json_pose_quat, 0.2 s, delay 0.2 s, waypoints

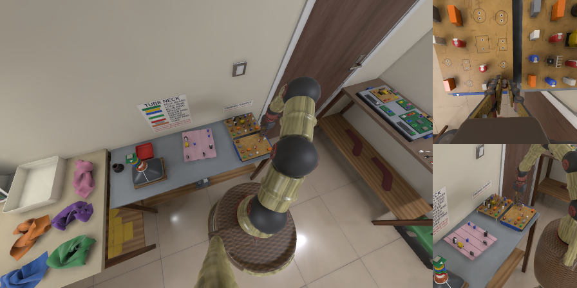R 568 -312 52, 0 1 -100, 99 10 0, 13. Camera 43 172 1002, 47 -11 -88, -22 -97 0
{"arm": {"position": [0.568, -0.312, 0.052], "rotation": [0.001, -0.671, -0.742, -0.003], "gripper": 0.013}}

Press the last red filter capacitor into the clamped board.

{"arm": {"position": [0.568, -0.312, 0.053], "rotation": [0.001, -0.671, -0.742, 0.000], "gripper": 0.024}}
